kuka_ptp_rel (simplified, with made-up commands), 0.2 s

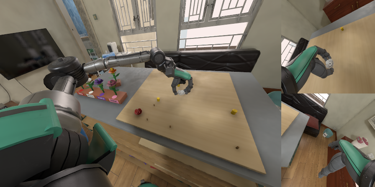R joints 123 73 -66 108 87 -98 34, 482 -323 1134, 0 0 -100, 100 0 0, 96, tips 15 -12 123, 21 106 124, 4 106 125, -13 107 122, -28 104 102. L joints 120 71 -106 113 95 -50 0, 534 210 902, 2 -1 -100, -75 66 -2, 32, tips 15 -22 124, 24 -69 126, 6 -70 125, -10 -41 62, -22 -40 56. Torso joints 165. Base. Head 45 30. Camera 165 64 1217, 49 61 -62, 69 -71 -16

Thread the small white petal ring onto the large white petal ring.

R: PTP_REL {A1 0.03, A2 -0.02, A3 0.02, A4 0.06, A5 0.01, A6 -0.05, A7 0.06}
L: PTP_REL {A1 1.00, A2 4.61, A3 0.95, A4 2.31, A5 0.10, A6 -2.10, A7 -0.19}
L: GRIP(17.4)
